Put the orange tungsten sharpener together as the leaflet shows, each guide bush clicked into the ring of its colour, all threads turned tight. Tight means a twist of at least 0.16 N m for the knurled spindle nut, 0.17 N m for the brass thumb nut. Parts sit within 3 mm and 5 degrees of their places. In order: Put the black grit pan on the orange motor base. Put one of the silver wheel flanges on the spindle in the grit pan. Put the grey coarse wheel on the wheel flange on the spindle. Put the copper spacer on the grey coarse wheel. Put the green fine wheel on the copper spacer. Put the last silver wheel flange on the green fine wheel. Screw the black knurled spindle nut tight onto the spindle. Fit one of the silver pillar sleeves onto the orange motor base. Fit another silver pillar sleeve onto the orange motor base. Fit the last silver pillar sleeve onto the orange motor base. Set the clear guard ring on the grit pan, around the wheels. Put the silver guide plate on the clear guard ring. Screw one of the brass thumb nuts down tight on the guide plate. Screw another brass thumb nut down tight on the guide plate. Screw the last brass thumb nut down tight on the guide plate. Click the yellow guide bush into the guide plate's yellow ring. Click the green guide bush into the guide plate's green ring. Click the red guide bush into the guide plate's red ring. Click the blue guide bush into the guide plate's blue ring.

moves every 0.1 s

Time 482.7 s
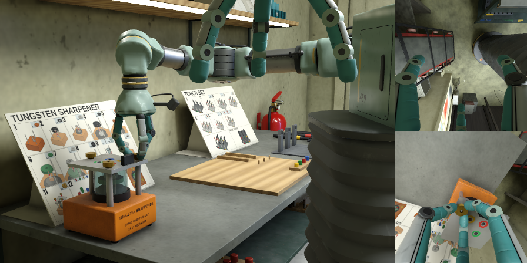C509 R464556513500600500439500421018t500483646i518505646m490512645e517506559 L519504372500600500501500600142t500582647i571459647m429459647e579446334

Ri474497487m509478489
hold
Rt501517491i474498487m508477489
Rt501513494i482494491m509484492
Rt500505498i493498497m503495498
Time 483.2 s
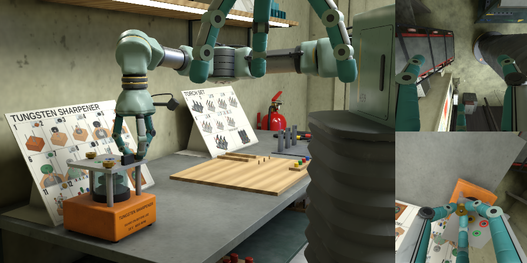C509 R464556513500600500438500421018t500483646i517506646m490512645e517506559 L519504371500600500501500600142t500582647i571459647m429459647e579446334

Rt500499500i501499500m500501500
Rt500498500i502500500m498501500
Rt500497500i502501500m496501500
Rt500497500i502501500
hold
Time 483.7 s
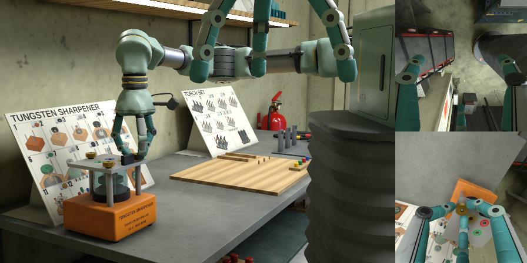C509 R464556513500600500438500422026t500479647i521507647m487514645e517506559 L519504372500600500501500600142t500582647i571459647m429459647e579446334

hold
R501497501t500499500i499502500m497499501
R502487502i499503500m495498501
R505476504t500501500i497503500m496497501
R513472512500498501500t500506498i492498497m503494498
R522476521500495500500t500503500i497500500m500498501
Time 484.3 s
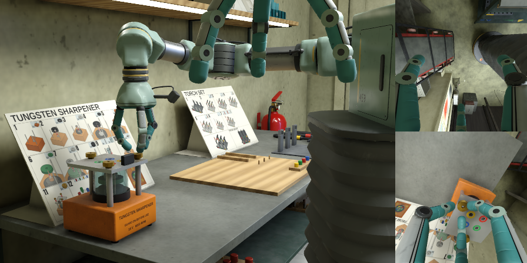C509 R464552514500600500438500422027t500478647i520510647m482512646e518502560 L519504372500600500501500600142t500582647i571459647m429459647e579446334

R534488534500492500500t500505498i493496497m506496497
R544499544500490500500t500499501i501501501m498501501
R550507551500489500500m499500501
R552510553500488500500m497501502
R553511553500488499500
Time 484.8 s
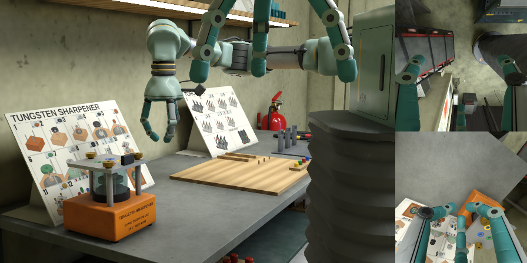C509 R481550531499600500449499414022t500481647i516509646m483509646e532502579 L519504372500600500501500600142t500582647i571459647m429459647e579446334

R553511553500488499500
R553510553500488499500
R553510552500488500500
R552510552500488500500
R553511552500488500500
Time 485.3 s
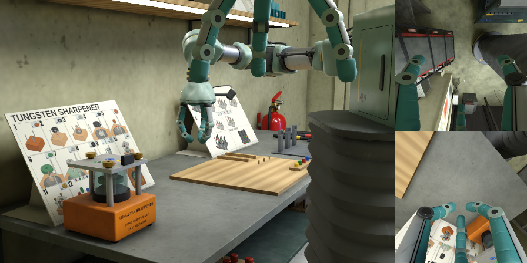C509 R500554550499600500463499407022t500481647i517510646m483509647e557503597 L519504372500600500501500600142t500582647i571459647m429459647e579446334

R552511552500488499500
R553511552500488499500
R552510552501488500500
R553510552501488500500
R552510552501488500500
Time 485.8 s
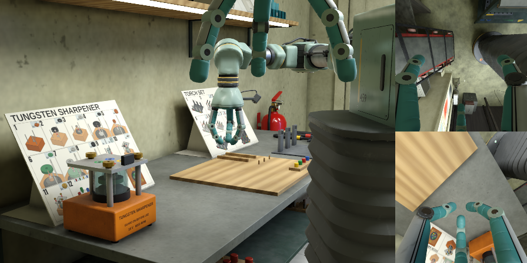C509 R520559572499600500479499402022t500481647i517510646m483509647e586500605 L519504372500600500501500600142t500582647i571459647m429459647e578446334

R553510552500488500500
R553510552500488500500
R553510552500488500500
R553510552500488500500
R552510552500488500500
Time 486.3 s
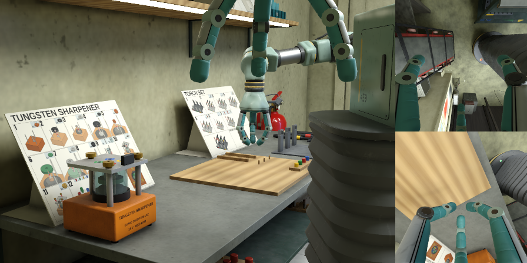C509 R544564595499600499498499400022t500481647i517510646m483509647e613493605 L519504372500600500501500600142t500582647i571459647m429459647e578446334

R552510552501488500500
R552510552501488500500
R553510552501488500500e534490488
R553510552500488500500e529493489
R553510552500488500500e525496490
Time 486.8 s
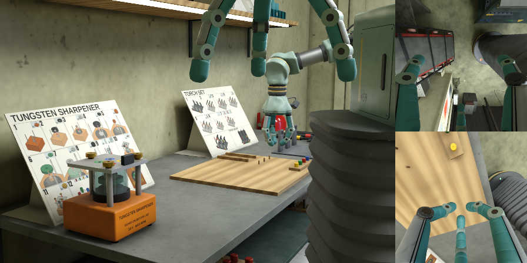C509 R565569616499600499514500401022t500481647i517510646m483509647e630488599 L519504372500600500501500600142t500582647i571459647m429459647e578445334

R552511551500488500500e521498491
R548512547501488500500
R542513541501489500500
R531518529
R520521518
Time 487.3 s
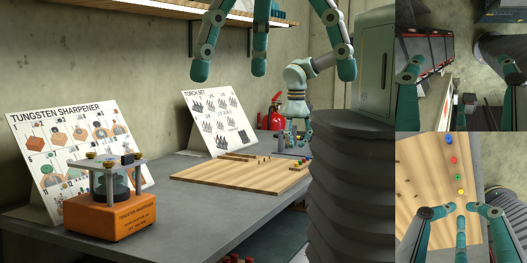C509 R583574635499600499530499404022t500481647i517510646m483509647e635488597 L519504372500600500501500600142t500582647i571459647m429459647e578445334

R510517508
hold
R501502500
hold
hold
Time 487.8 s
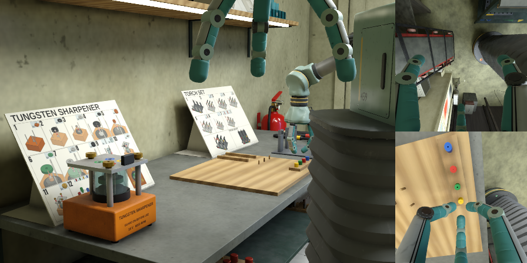C509 R585579637500600500530500405022t500481647i517510646m483509647e635490598 L519504372500600500501500600142t500582647i571459647m429459647e578445334

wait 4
R501498498
hold
R501498498
hold
hold
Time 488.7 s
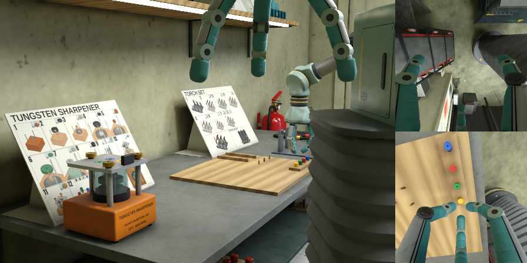C509 R585579637500600500530500405022t500481647i517510646m483509647e635489598 L519504372500600500501500600142t500582647i571459647m429459647e578445334

R500508499
R500517499
R500527498
R500530499e493516504
R501526499
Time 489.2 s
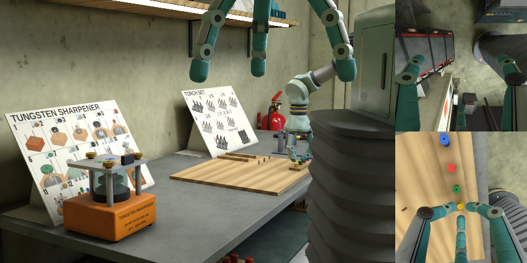C509 R585588637500600500530500405022t500481647i517510646m483509647e633492599 L519504372500600500501500600142t500582647i571459647m429459647e578445334

R501518499
R501509499
hold
hold
hold
Rt500504500i497498500m504498500
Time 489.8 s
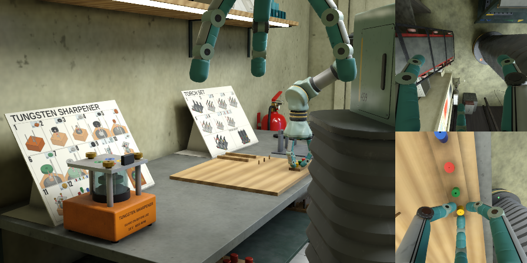C509 R585591637500600500530500405022t500481647i517510646m483509647e632495599 L519504372500600500501500600142t500582647i571459647m429459647e578446334

Rt500505500
Rt500505500i496498500m505498500
Rt500505500i496498500m505497500
Rt500505500i496498500m505497500
Rt500500499i496498500m503498500
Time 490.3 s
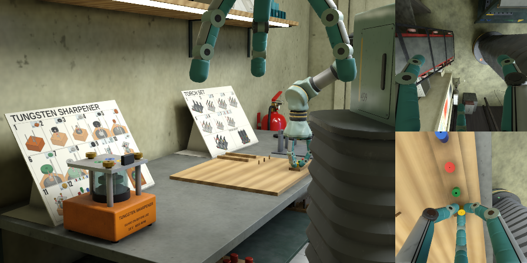C509 R585591637500600500530500405011t500487647i512507647m488507648e632495599 L519504372500600500501500600142t500582647i571459647m429459647e578446334

Rt500502499i498499499m503498498
Rt500506497i495497497m507496496
Rt500509496i492495495m510495494
R501494499m509495495
R501488499t500507497
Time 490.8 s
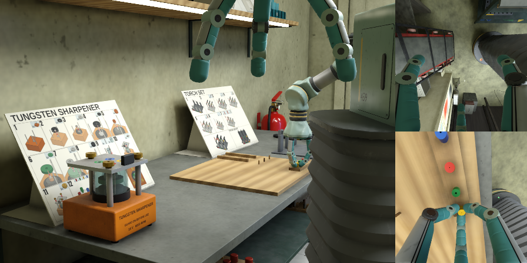C509 R585591637500600500530500405009t500488646i512507646m489506647e632495599 L519504372500600500501500600142t500582647i571459647m429459647e578446334

R501484499
R501484499
R501489499
hold
hold
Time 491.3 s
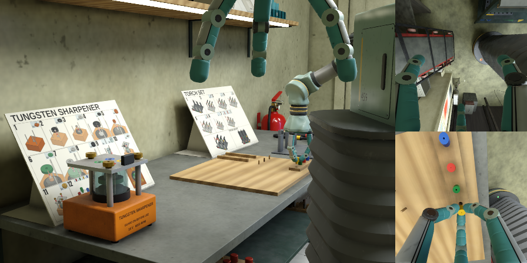C509 R585587637500600500530500405009t500488647i512507646m489506647e633493599 L519504372500600500501500600142t500582647i571459647m429459647e578446334

hold
R496492494
R490486488500500501500
R477482475500499502500
R467482464501499503500e499495500
R457482455501499503500e495498502
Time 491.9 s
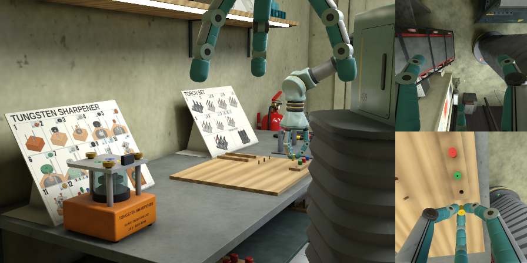C509 R579582631498600500531500405009t500488647i512507646m489506647e633491598 L519504372500600500501500600142t500582647i571459647m429459647e578446334

R454483451501500503500e491501504
R452483449500500504500
R452483449500500504500
R451483449500500504500
R452483449500499504500
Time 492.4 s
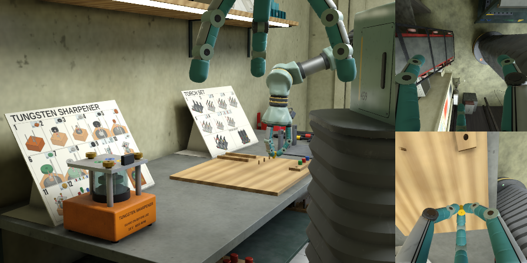C509 R559576611494600501531503405009t500488647i512507646m489506647e628491601 L519504372500600500501500600142t500582647i571459647m429459647e578445334

R452483449
R452483449500499504500
R452483449500500504500
R452483449500500504500
R452482450500500504500
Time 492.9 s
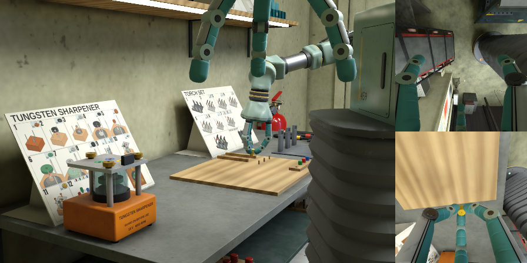C509 R539570591489599502531505405009t500488647i512507646m489506647e612494605 L519504372500600500501500600142t500582647i571459647m429459647e578445334

R452482450500499504500
R452483449500499504500
R452483449500500504500
R452483449500500503500
R452483450501500504500
